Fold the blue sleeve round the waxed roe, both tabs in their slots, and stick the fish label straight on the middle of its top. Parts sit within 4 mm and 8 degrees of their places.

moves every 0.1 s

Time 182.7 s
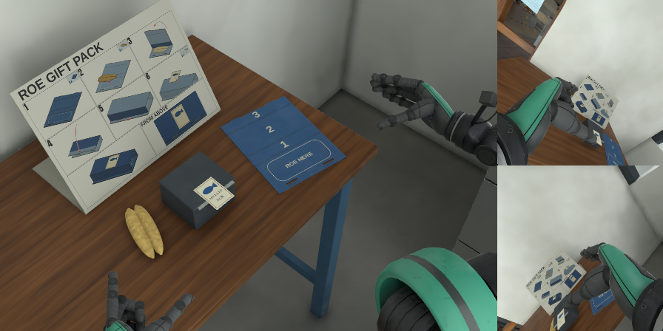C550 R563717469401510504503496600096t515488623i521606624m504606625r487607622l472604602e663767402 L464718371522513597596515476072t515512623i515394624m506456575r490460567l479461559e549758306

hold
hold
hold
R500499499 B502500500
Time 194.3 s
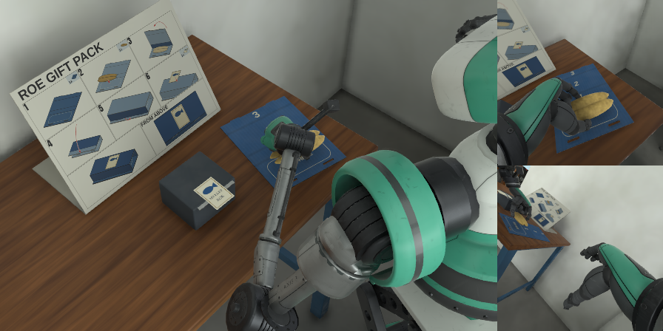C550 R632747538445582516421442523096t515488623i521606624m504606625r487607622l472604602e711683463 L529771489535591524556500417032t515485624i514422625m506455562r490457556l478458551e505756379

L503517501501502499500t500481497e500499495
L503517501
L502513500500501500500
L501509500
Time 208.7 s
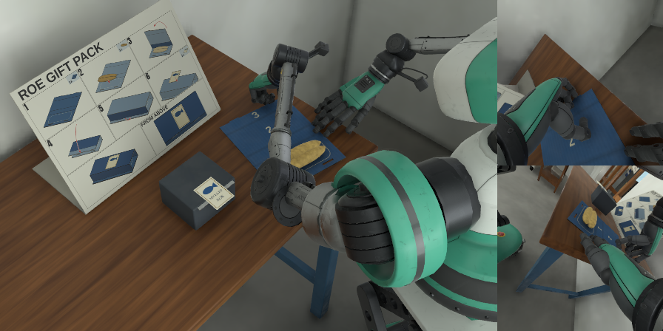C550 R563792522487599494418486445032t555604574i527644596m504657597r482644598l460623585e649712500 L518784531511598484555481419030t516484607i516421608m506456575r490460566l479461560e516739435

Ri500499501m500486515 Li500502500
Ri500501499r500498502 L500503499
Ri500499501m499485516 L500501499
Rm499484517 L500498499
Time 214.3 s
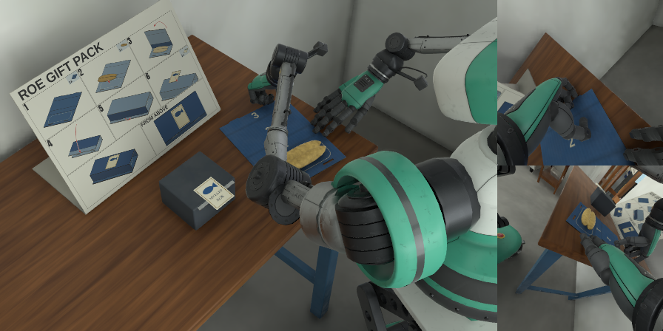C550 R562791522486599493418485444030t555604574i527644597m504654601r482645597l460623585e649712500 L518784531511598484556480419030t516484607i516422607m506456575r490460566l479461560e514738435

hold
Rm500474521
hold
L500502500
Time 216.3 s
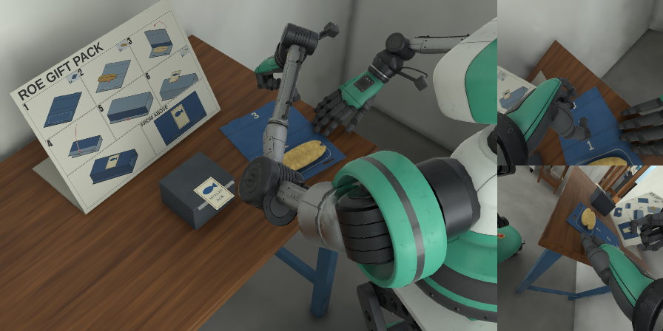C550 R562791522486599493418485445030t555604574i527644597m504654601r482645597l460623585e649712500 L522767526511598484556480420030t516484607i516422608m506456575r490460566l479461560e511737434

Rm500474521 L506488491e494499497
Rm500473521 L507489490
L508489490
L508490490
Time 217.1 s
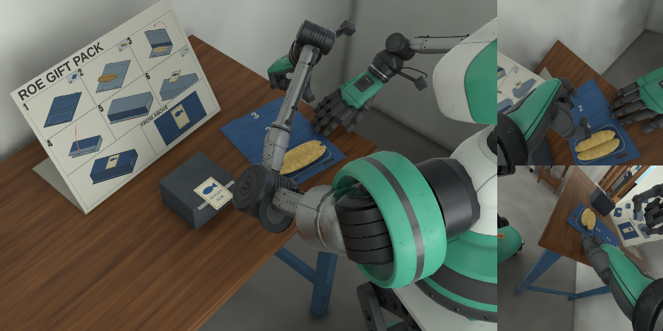C550 R562791522486599493418484445030t555604574i527644597m504653602r482645597l460623585e649712500 L529757515512598484556480420030t516484607i516422608m506456575r490460566l479461560e508738430

hold
L496501506
L490501514
L486502520
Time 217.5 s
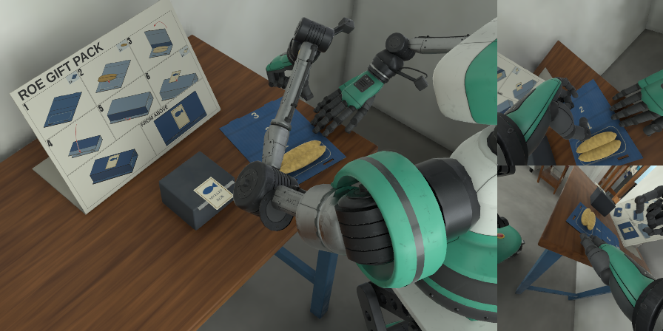C550 R562791522486599493418485445030t555604574i527644597m504653602r482645597l460623585e649712500 L527757518512598483556479420030t516484607i516422608m506456575r490460566l479461560e508738431

L485506522
L485514522
L485521521
L486525520
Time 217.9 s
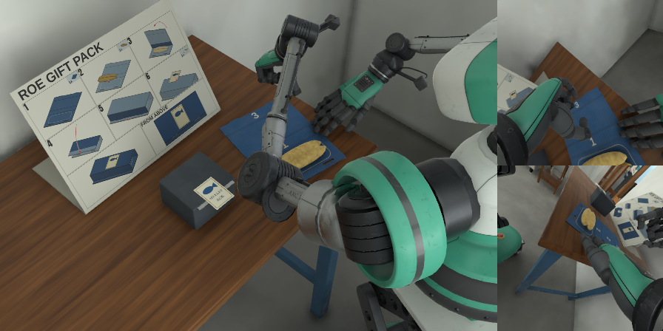C550 R562791522486599493418485445030t555604574i527644597m504653602r482645597l460623585e649712500 L522762525512598483556479420030t516484607i516422608m506456575r490460566l479461560e510735435

L486527519
L488524517
L490519514
L493511509
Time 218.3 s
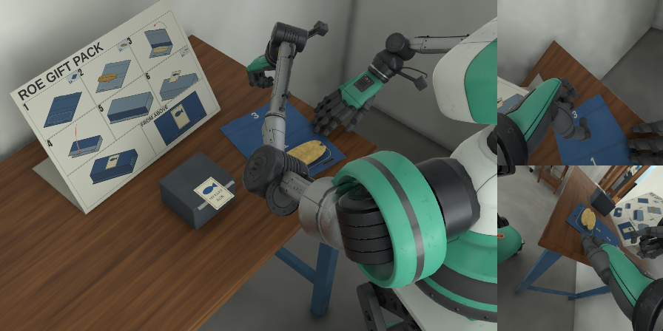C550 R562791522486599493418485445030t555604574i527644597m504653602r482645597l460623585e649712500 L517772532512598482556479420030t516484607i516422608m506456575r490460566l479461560e513734438

L497505504
L499502502
hold
hold
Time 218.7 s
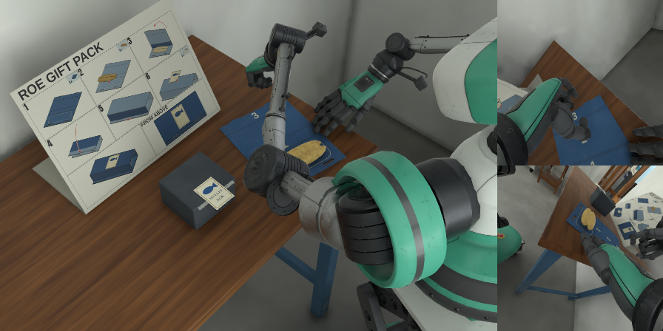C550 R562791522486599493418485445030t555604574i527644597m504653602r482645597l460623585e649712500 L516772533512598483556480420030t516484607i516422608m506456575r490460566l479461560e513733438

Rm501474521 L499507502
L498513503
L498520503
L497523504
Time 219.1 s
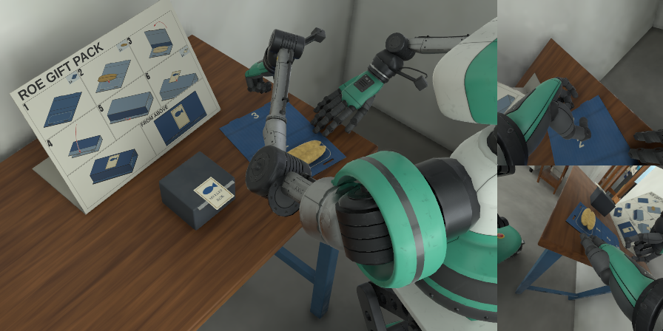C550 R562791522486599493418485445030t555604574i527644597m505654602r482645597l460623585e649712500 L516777534512598483556480420030t516484607i516422608m506456575r490460566l479461560e514734438

L498523502
L500518501
L502511498
L504506495
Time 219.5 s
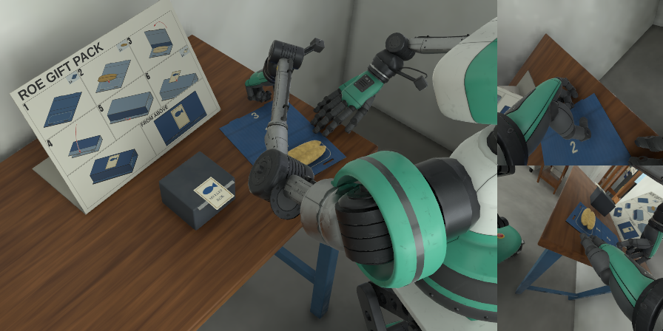C550 R562791522486599493418485445030t555604574i527644597m505654602r482645597l460623585e649712500 L516784533512598483556480420030t516484607i516422608m506456575r490460566l479461560e515736437

Rm500474521 L504503494
L503503495
L502503497
L502503497i499500500
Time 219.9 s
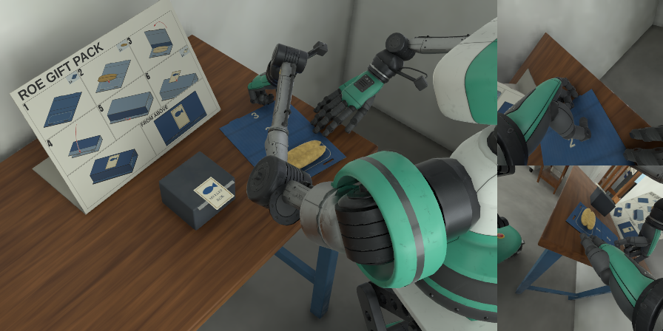C550 R562791522486599493418485445030t555604574i527644597m504654602r482645597l460623585e649712500 L518784531511598484556480420030t516484607i516422607m506456575r490460566l479461560e515738435

hold
hold
hold
hold
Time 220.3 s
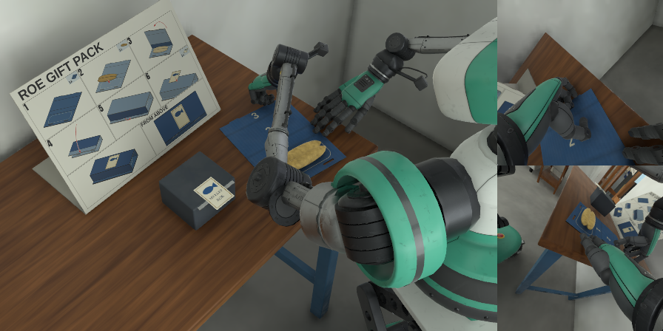C550 R562791522486599493418485445030t555604574i527644597m505654602r482645597l460623585e649712500 L518784531511598484556480419031t516484607i516421607m506456575r490460566l479461560e514739435

L500501500i500502500
L500499500
L500497500i500503500
L500495500
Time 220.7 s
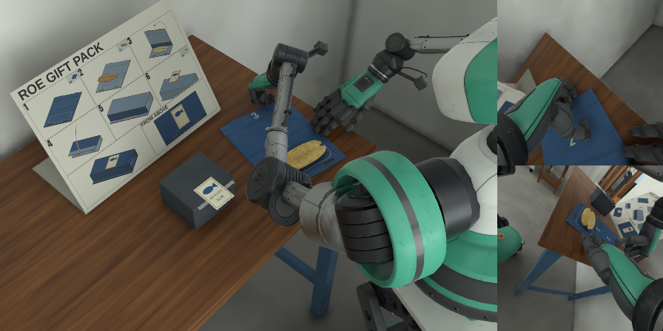C550 R562791522486599493418484445030t555604574i527644597m505654602r482645597l460623585e649712500 L518783531512598483556480420031t516484607i516420608m506456575r490460566l479461560e514738435

Rm499474521 L500493500i500504500
L501492500e496496500
L501490499
L502489498i501505499
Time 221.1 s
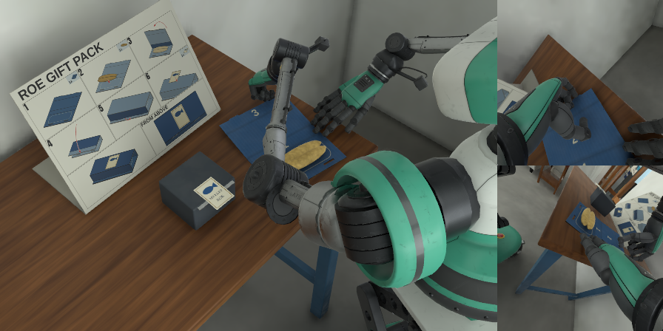C550 R562791522486599493418485444030t555604574i527644597m505654601r482645597l460623585e649712500 L518779530511598483556480420031t516484607i515420608m506456575r490460566l479461560e513737435

L502487498
L503486497i501506498
Rm499475521 L504485496i501507498
L505485495
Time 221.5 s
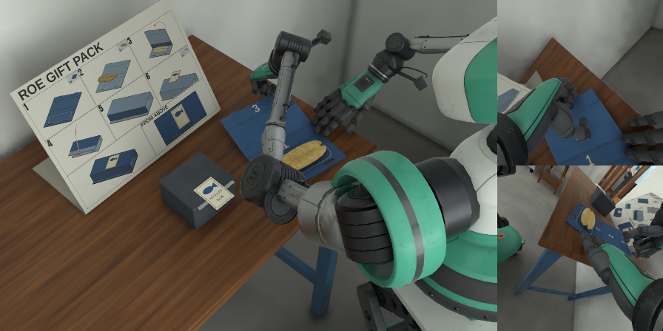C550 R562791522486599493418484444030t555604574i527644597m505654601r482645597l460623585e649712500 L519774529511598484556480420031t516484607i516419608m506456575r490460566l479461560e512737434

L506485494i501508498
L507485493
Rm498474522 L508485491i501509498
L509486490i501510498
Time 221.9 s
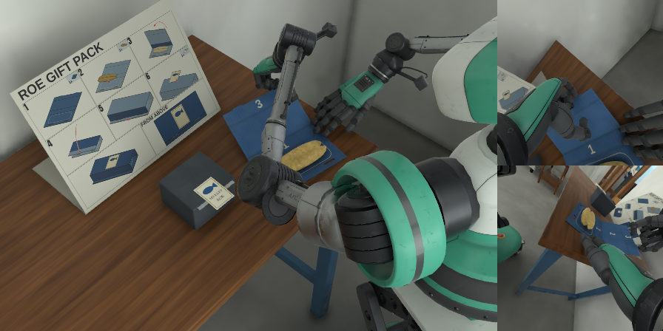C550 R562791522486599493418484444030t555604574i527644597m505654601r483646596l460623585e649712500 L521767526511598484556480420031t516484607i516420608m506456575r490460566l479461560e510736434

Rr500499502 L509488490499500499500
Rm498474521 L510490489
Rm498473522 L511491488i501509499
Rm498474521 L511492487
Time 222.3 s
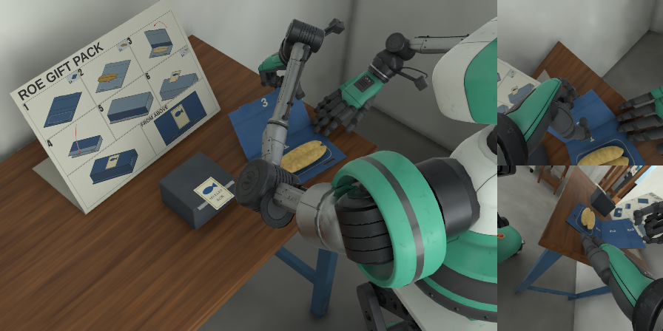C550 R562791522486599493418484444030t555604574i527644597m505654601r482645598l460623585e649712500 L524761522512598485557481420029t516484607i516424606m506456575r490460566l479461560e509737432

L511494487
Rm499474521r500502498 L510492488i500498501
Rm499473521 L509492488i499493501
L508494489i499493501
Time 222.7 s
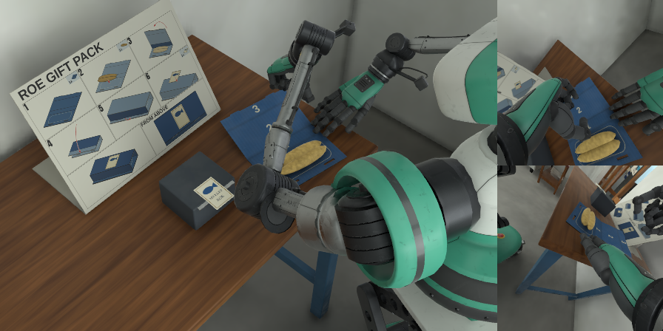C550 R562791522486599493418485444030t555604574i527644597m504654602r483645598l460623585e649712500 L529758515512598484556480420028t516484607i516425607m506456575r490460566l479461560e509739430

Rm500473521
L499500502
L493500511
Rr500501498 L488500518
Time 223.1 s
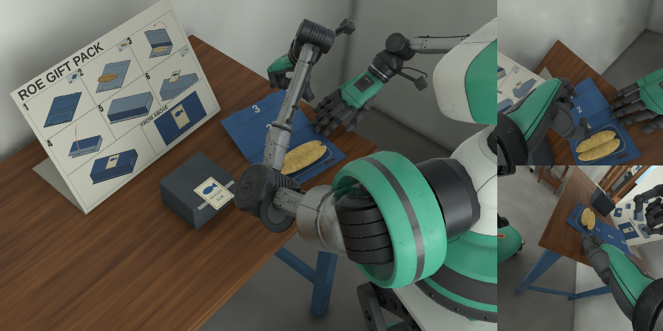C550 R562791522486599493418485444030t555604574i527644597m504653602r483645598l460623585e649712500 L528757517512598483556479420030t516484607i516422607m506456575r490460566l479461560e509738431

L485504521
L484509522
Rr500501498 L485517521
L485523520
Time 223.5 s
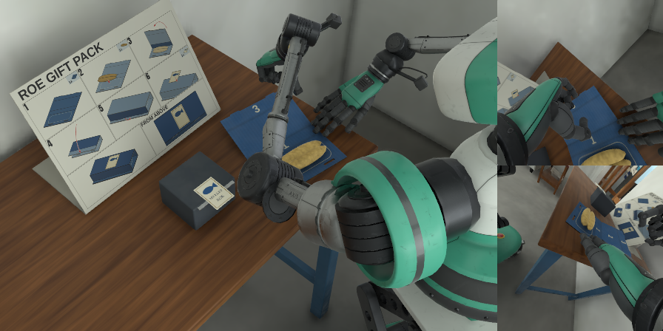C550 R562791522486599493418484444030t555604574i527644597m504653602r483644600l460623585e649712500 L522762525512598483556479420030t516484607i516422607m506456575r490460566l479461560e510735435

L486527520
L487526519
Rr499502497 L489521516
Rm500474521 L491516511
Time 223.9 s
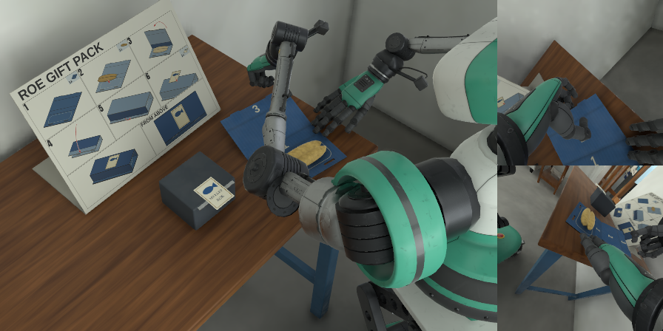C550 R562791522486599493418484444030t555604574i527644597m504653602r483643600l460623585e649712500 L517771532512598483556479420030t516484607i516422607m506456575r490460566l479461560e513734437

Rr499502496 L496509506
Rr499502496
Rm500474521r499503495
Rr499503495 L499501501
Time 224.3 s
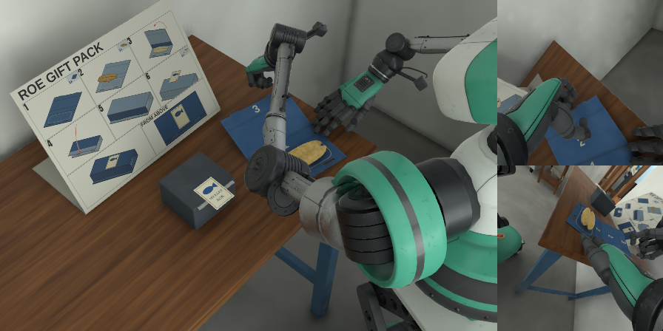C550 R562791522486599493418485444030t555604574i527644597m504654602r482644599l460623585e649712500 L517772533512598483556479420030t516484607i516422607m506456575r490460566l479461560e514734438

Rr499503494 L499502501
Rr499504493 L499508501
Rr500504493 L499514500499499499500
Rr500502497 L501516496e498504496
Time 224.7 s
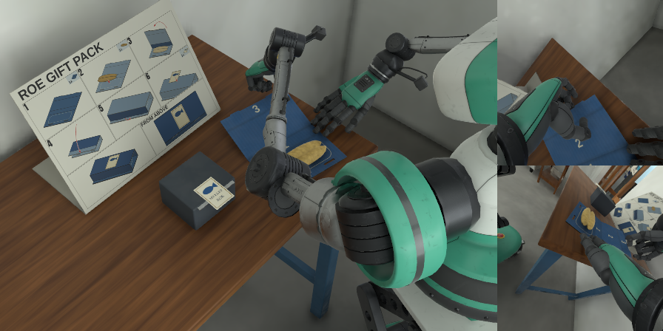C550 R562791522486599493418485445030t555604574i527644597m504654602r482646597l460623585e649712500 L517776532513598483557478420030t516484607i516422607m506456575r490460566l479461560e514734438

L503515493499498499500
Rr500502498 L505510491500499500500
Rr500502498 L507507491501500501500
L504508495505500504500
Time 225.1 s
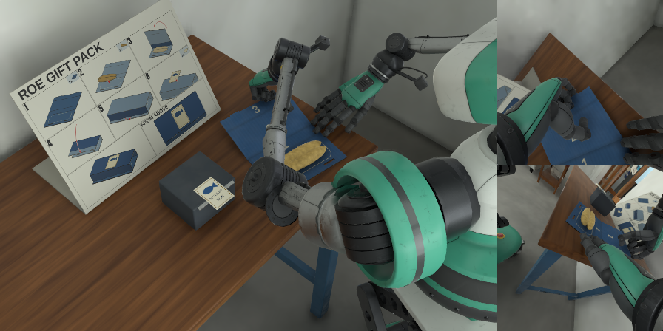C550 R562791522486599493418485444030t555604574i527644597m505654602r482646597l460623585e649712500 L519779529512598484558480421030t516484607i516422607m506456575r490460566l479461560e512738434

Rr500502498 L501513499508500507500
Rr500501499 L499515501510500508500
L499515501511500509500m500501499
Rm499473521 L500508500514500510500
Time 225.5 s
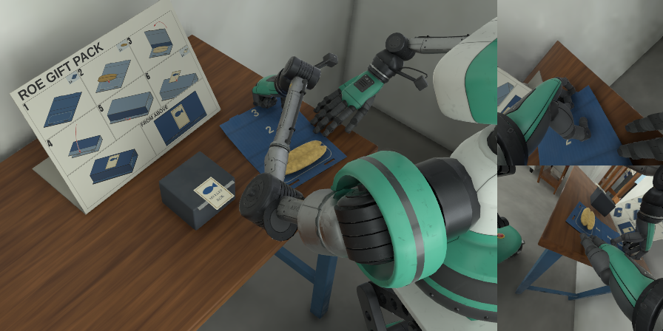C550 R562791522486599493418485444030t555604574i527644597m504654602r482647596l460623585e649712500 L519784529500600499559499419030t516483607i516420608m506456574r490460566l479461560e511743428

L500503499516500512500i500503499
L501501498517500513500
Rm500473521 L501502497517500514500t500502501
L503502494517500513500i501505498
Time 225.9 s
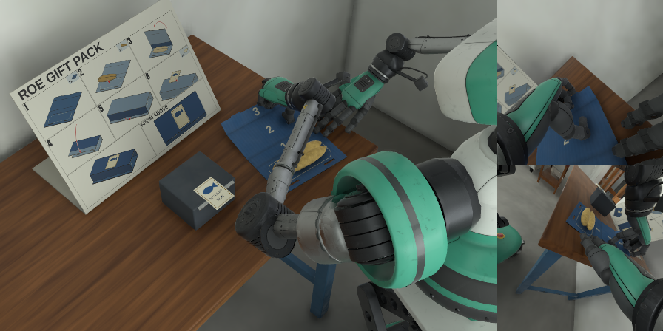C550 R562791521486599493418485444030t555604574i527644597m504653602r482647595l460623585e649712500 L519781529484596522557528422029t516482606i515420609m506457574r490460566l479461560e509748420

L505503492515500512500i501506497
L507505490510500508500t500505501e497508484
L508506488e497505489
L509506488497500498500t500510501i501508497
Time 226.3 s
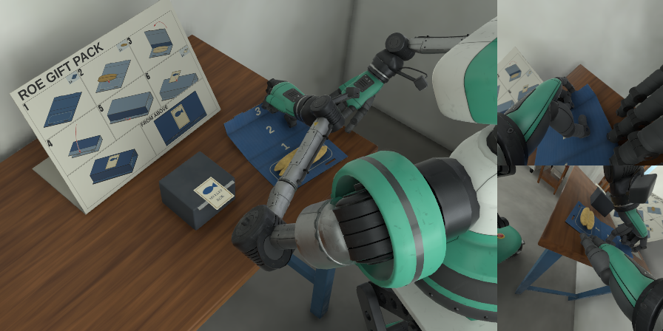C550 R562791522486599493418484444030t555604574i527644597m505653602r482647595l460623585e649712500 L521780525477592533554540426028t516480607i515416608m506457574r490460566l479461560e508750415

L509506489491500494500t500510501
L509506492486500490500t501508501i502513497m500500501
Rm498474521 L508506493484501488500i502515497
Rm497474521 L507506495483501487500t500500499i502517496m500499501
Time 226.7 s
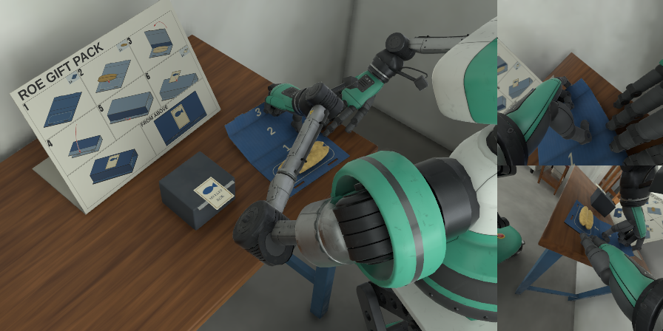C550 R562791522486599492419484444030t555604574i527644597m507653602r482647595l460623585e649713500 L523781522490598514559517421038t516489608i515414608m506457574r490460566l479461560e508750417

L507506495482501486500t499495499i501512499m500499500
Rm495474521 L508507496482501486500t500491499m500499498r500500498l500500498
L508509496483501487500t500492499i502513499m500500497r500500497l500500497
Rm494474521 L506509497486501490500t500500499i501510499m500499502r500501500l500500501
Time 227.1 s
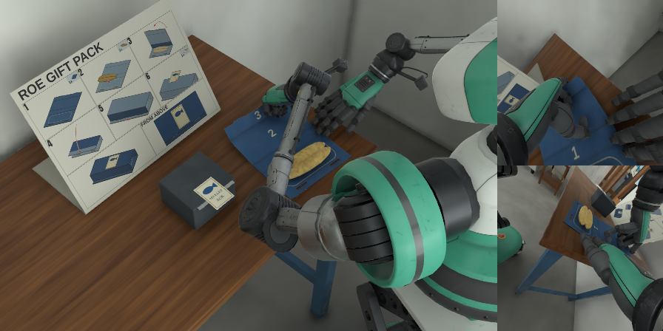C550 R562791522486599492419484444030t555604574i527644597m508653602r482647595l460623585e649713500 L525782520506600493560491420031t516481607i515414608m506457571r490460565l479461558e511747423

Rm493474521 L505508497490501492500t500503500i502511499m500500503r500500502l500500502
L504506498494501495500i502512498r500500502
Rm492474521 L504505498i502514498m500499503
Rm491474521 Li502516498m500498503
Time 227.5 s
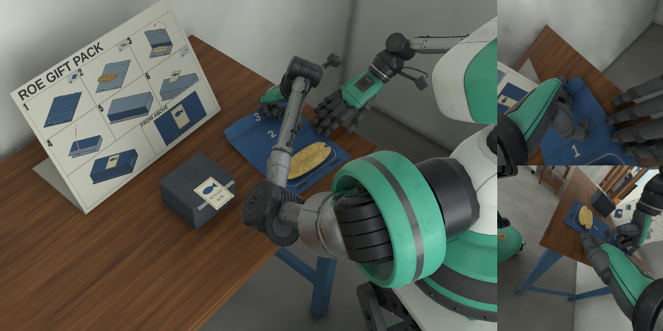C550 R562791522486599492419484443030t555604574i527644597m508653602r482647595l460623585e649713500 L525783520512598484559480422033t516484607i515414608m506458573r490460566l479461560e512745426

Li502517497
Rm490474521 Li503518497m500497503
R502513502 L502504500499499500500i503520497
R502514502m490474521 L500503503499497500500i503521496
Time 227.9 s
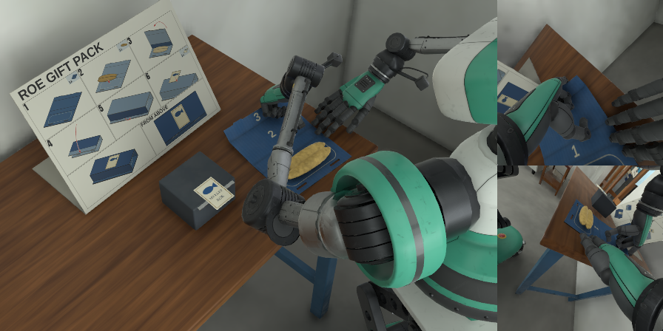C550 R563791521486599492419484443030t555604574i527644596m507654601r482647595l460623585e649713500 L525783520512598484560480423032t516484607i515416608m507459573r490460566l479461560e512745427

Rm490474521 L498501505499496500500i503521495e500495505
R501515502 L496499506499496499500i503521495m499495505
Rm490473522 L493496508500497499500i503520494m499494506
R501514502 L490493510m499493507
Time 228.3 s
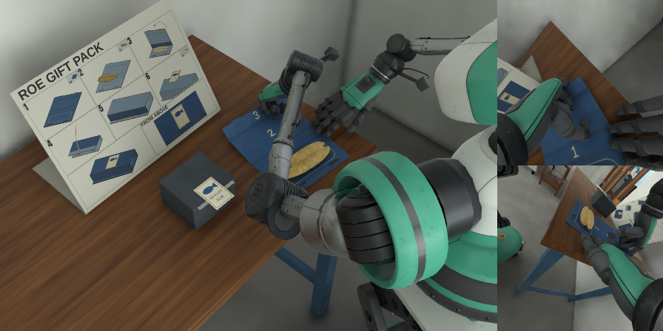C550 R563792521485599492419483443031t555604574i526644596m502655600r482647595l460623585e649713499 L524782522513598484564479426028t516484607i516422609m506460570r490460566l479461560e513743429

L489491510m499492508
Ri501499502 L488491510i503517493
Rm496472523 L486490512502500501500m499491509
Rm500472523 L485490513504500502500m500491510
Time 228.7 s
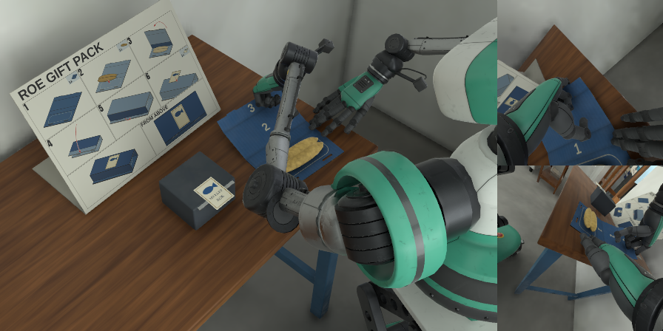C550 R562792522486599493418484444031t555604574i526645595m492655599r481647595l460623585e648713500 L521779525513598484564479426028t516484607i517422609m506460569r490460566l479461560e513740432

Ri502496504m504472524r501499501 L485491513505500503500i502516492m500490511
Ri502495505m508472524 L485493511505500503500
Ri502496504m511472524 L488494508m499489512
Ri502497503m513472524 Li501515491m499488512
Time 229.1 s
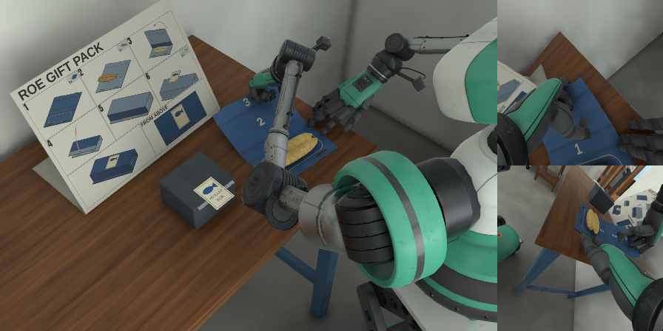C550 R561791523486599493417485447030t555604574i526644596m489654600r478645597l460623585e648713500 L517778528509599488565485425028t516484607i517423609m506460570r490460566l479461560e512739433

Ri502497502m514472524r503500500 Lm499488512
Rm515471524 Lm499487513
Ri502497503m517471524r503500500
Rm518471524 Li501514491m499486513
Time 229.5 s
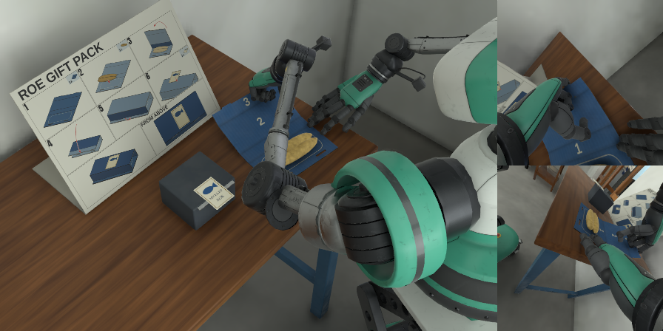C550 R561791523486599494416485447030t555604574i527643596m491654600r480644598l460623585e649713500 L517778528509599488565485425028t516484607i517422609m506460571r490460566l479461560e512739433

Ri501497504m519471524r503500500
Rm519471524
Rm520470524 Lm500487512
Rm520470524 Lt499504505i499513498
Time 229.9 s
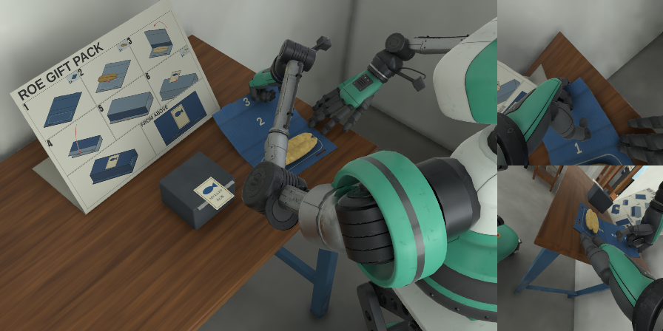C550 R561791523486599493416485448030t555604574i528642598m494654600r482644598l460623585e649713500 L518778528509599488565485425029t516484607i517421609m506459571r490460566l479461560e512739433

Ri500498503m520470523 L494497503t499509512i497510511
Ri499499502m521470523 L494497502t500512515i497505517
Ri499500501m521470523 L496498500t499514512i497504515
L497499499501500500500t500509506i499506508
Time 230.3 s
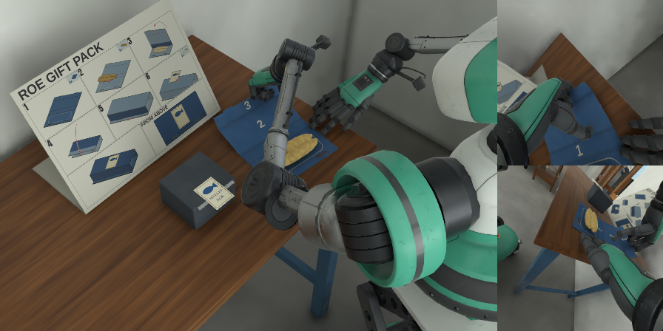C550 R562791523486599493416484447030t555604574i527642599m507654600r482644598l460623585e649713500 L517777529509599489565486426054t515500624i512410627m506452579r490460566l479461560e512739432

Ri498500500m520469523 L499501498t501505502i501513504
Ri499500500m512469523 L504503497t500503500i501503501
Rm509469523 L505503497i502501500m500500501
Ri500501498m505469523 L504503497i502499500m500502499
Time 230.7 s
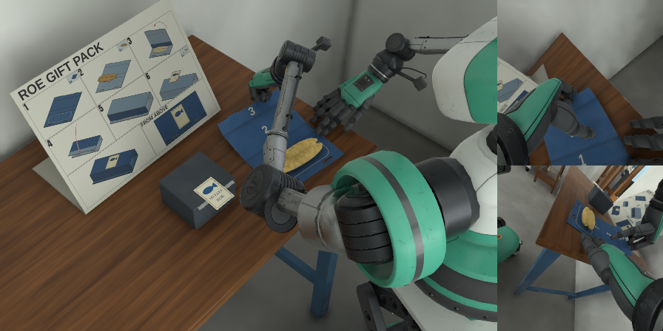C550 R562791523486599492417484447029t555604574i526642599m516654600r482644598l460623585e649713500 L517777528509599490565487425059t515504625i513412628m505447582r490460566l479461560e512740431

Rm502470523 L504503497i502497500m501503499
Ri500501498m501470523 L505503496i502495499m501504498
Ri500502497m500470523 L505503497i501496498m501504498
Rm499470523 L504503498i501498498m501503498
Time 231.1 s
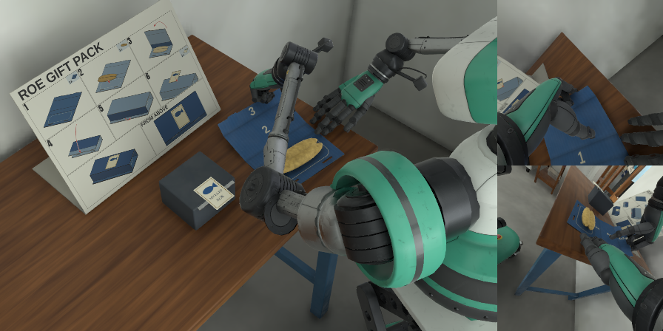C550 R562791522486599492417483446029t555604574i526642600m514654601r482644598l460623585e649713500 L518777526509599490565487425061t515504625i515406627m506452580r490460566l479461560e511741431

Ri501502496m498471523 L504503498i501498498m500503498
Ri501502496m498471523 Li501499497m500502497
Ri502502495m498471523 Li501498498m500502497
Ri502503494m498471523 Lm500502497
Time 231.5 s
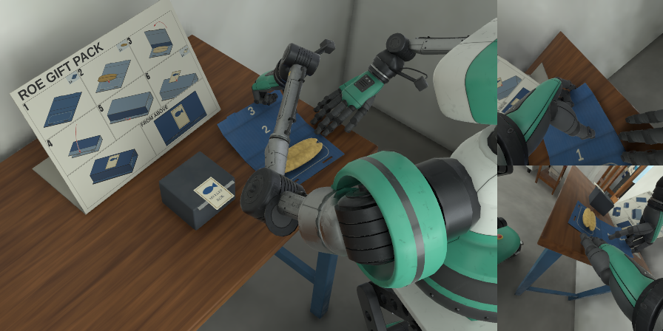C550 R562791522485599492418483446030t555604574i527643597m511654601r482644598l460623585e649713500 L519777526509599490565486425060t515504625i516403624m507454576r490460566l479461560e512741430

Ri501503495m498471523 Li500499501m499502498
Ri500501500m497471523
Rm499471523 Lm500501499
Ri499498503m499471523 L499501502t500497500i499504501
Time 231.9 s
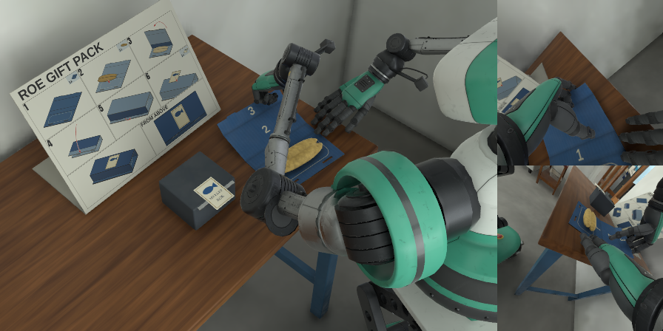C550 R562791522485599492418483445031t555604574i527645596m509654601r482644598l460623585e649713500 L519777526509599490565486425060t515504625i516402625m506456575r490460566l479461560e512741430

Rm498471523 L498502502t500493500i499503501
L497502503501501501500t501490496
Rm497471523 L496502503t500489490i500501500
Rm497471523 L495503503501501501500t500488484i501500500
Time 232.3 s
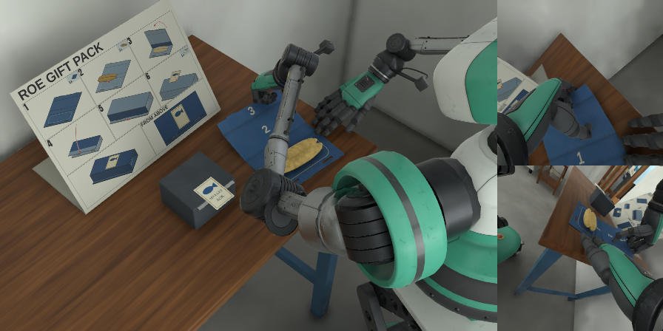C550 R562791522485599492418483445030t555604574i527643597m509654601r482644598l460623585e649713500 L518778527508599491564488424045t515491618i515404625m506456574r490460566l479461560e511741430

Rm496471523 L495503503502500502500t501490492i500505501
Rm496471523 L495503503t500491502i501519501m500500498r500500498l500500498
Rm495471523 L495502504501501501500t501484499i502534494m500500497r500500497l501500497
Rm495472523 L494502504501501501500t502479488i504535484m500500497r500500497
